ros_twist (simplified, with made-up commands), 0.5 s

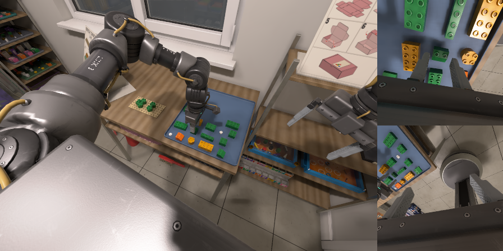R 468 -131 286, -5 21 -98, -32 -93 -18, 110. L 506 235 48, 0 0 -100, -100 -7 0, 40. Camera 115 38 621, 53 31 -79, 51 -86 0

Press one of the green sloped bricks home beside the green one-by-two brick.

right_twist: {linear: {x: 0.000, y: 0.000, z: 0.000}, angular: {x: 0.00, y: 0.00, z: 0.00}}
right_gripper: {position: 0.110}
left_twist: {linear: {x: 0.000, y: -0.001, z: -0.038}, angular: {x: 0.00, y: 0.00, z: 0.00}}
left_gripper: {position: 0.040}
